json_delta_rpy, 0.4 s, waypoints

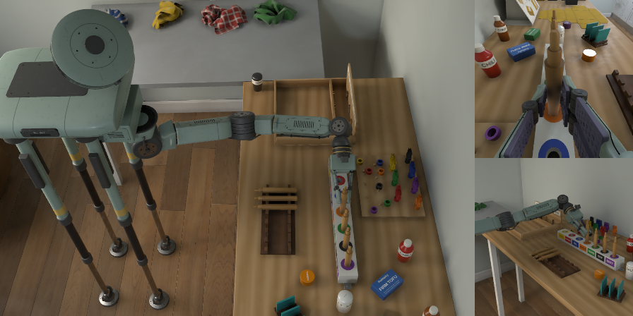R 923 -203 120, 0 -88 -48, -100 0 0, 19. Base. Camera 718 -1300 1680, -8 63 -77, 100 4 -7

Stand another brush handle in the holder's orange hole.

{"arm": {"position": {"x": -0.6, "y": -0.1, "z": -9.8}, "rotation": {"roll": 0.3, "pitch": -0.1, "yaw": 0.0}, "grip": 0.08}, "base": {"forward": -0.1, "left": -0.2, "turn_left": 0.0}}
